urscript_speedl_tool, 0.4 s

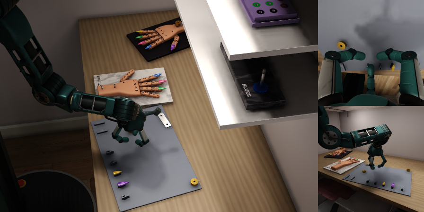R -86 1322 1112, 1 100 1, -23 1 -97, 30, tips 0 -24 136, 20 12 137, -20 12 137. Base. Camera 1389, 0 72 70, 100 0 0

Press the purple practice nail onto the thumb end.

speedl(in_tool([-0.009, 0.259, 0.006, 0.00, 0.00, -0.07]), a=5)
rq_move(203)
set_thumb([0.000, 0.000, 0.000])
set_index([0.000, 0.000, 0.000])
set_middle([0.000, 0.000, 0.000])
set_base([0.000, 0.000, 0.000])
